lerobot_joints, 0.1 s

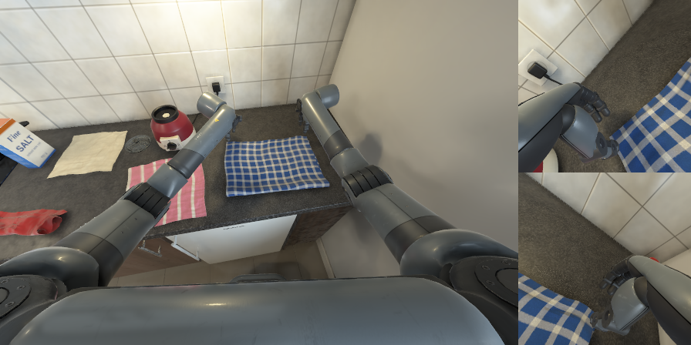R joints 48 17 -15 53 20 -64 15, 758 -230 964, -8 -1 -100, 100 3 -8, 41, tips 17 18 124, 26 76 125, 6 76 125, -15 76 121. L joints 44 17 -31 70 21 -69 28, 714 107 969, -6 2 -100, -99 13 7, 42, tips 17 -18 123, 26 -76 125, 6 -76 124, -15 -76 121. Torso joints 767. Base. Head -2 55. Camera 123 -2 1510, 57 -2 -82, -3 -100 0
{"right_j1.pos": 48.2, "right_j2.pos": 17.0, "right_j3.pos": -15.3, "right_j4.pos": 52.9, "right_j5.pos": 20.2, "right_j6.pos": -64.2, "right_j7.pos": 14.5, "right_grip.pos": 43, "right_thumb_x.pos": 16.9, "right_thumb_y.pos": 18.0, "right_thumb_z.pos": 123.6, "right_index_x.pos": 26.2, "right_index_y.pos": 76.0, "right_index_z.pos": 125.0, "right_middle_x.pos": 5.6, "right_middle_y.pos": 76.0, "right_middle_z.pos": 124.8, "right_ring_x.pos": -15.2, "right_ring_y.pos": 76.3, "right_ring_z.pos": 121.1, "left_j1.pos": 43.7, "left_j2.pos": 16.8, "left_j3.pos": -31.2, "left_j4.pos": 69.8, "left_j5.pos": 21.0, "left_j6.pos": -69.0, "left_j7.pos": 28.3, "left_grip.pos": 43, "left_thumb_x.pos": 16.6, "left_thumb_y.pos": -17.8, "left_thumb_z.pos": 123.5, "left_index_x.pos": 26.2, "left_index_y.pos": -76.0, "left_index_z.pos": 124.6, "left_middle_x.pos": 5.6, "left_middle_y.pos": -76.0, "left_middle_z.pos": 124.4, "left_ring_x.pos": -15.2, "left_ring_y.pos": -76.2, "left_ring_z.pos": 121.2, "t1.pos": 766.5, "forward.pos": 0.0, "left.pos": 0.0, "turn_left.pos": 0.0, "pan.pos": -1.9, "tilt.pos": 55.1}

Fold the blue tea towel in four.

{"right_j1.pos": 44.7, "right_j2.pos": 18.4, "right_j3.pos": -14.7, "right_j4.pos": 59.7, "right_j5.pos": 23.6, "right_j6.pos": -67.6, "right_j7.pos": 7.8, "right_grip.pos": 43, "right_thumb_x.pos": 17.0, "right_thumb_y.pos": 17.9, "right_thumb_z.pos": 123.6, "right_index_x.pos": 26.6, "right_index_y.pos": 76.0, "right_index_z.pos": 124.9, "right_middle_x.pos": 5.6, "right_middle_y.pos": 76.1, "right_middle_z.pos": 124.7, "right_ring_x.pos": -15.7, "right_ring_y.pos": 76.3, "right_ring_z.pos": 121.1, "left_j1.pos": 37.5, "left_j2.pos": 16.7, "left_j3.pos": -32.2, "left_j4.pos": 80.7, "left_j5.pos": 14.9, "left_j6.pos": -76.3, "left_j7.pos": 38.3, "left_grip.pos": 43, "left_thumb_x.pos": 16.8, "left_thumb_y.pos": -18.0, "left_thumb_z.pos": 123.5, "left_index_x.pos": 26.7, "left_index_y.pos": -76.3, "left_index_z.pos": 124.5, "left_middle_x.pos": 5.6, "left_middle_y.pos": -76.1, "left_middle_z.pos": 124.4, "left_ring_x.pos": -15.7, "left_ring_y.pos": -76.3, "left_ring_z.pos": 121.1, "t1.pos": 765.9, "forward.pos": 0.2, "left.pos": 0.0, "turn_left.pos": 0.0, "pan.pos": -1.9, "tilt.pos": 55.1}
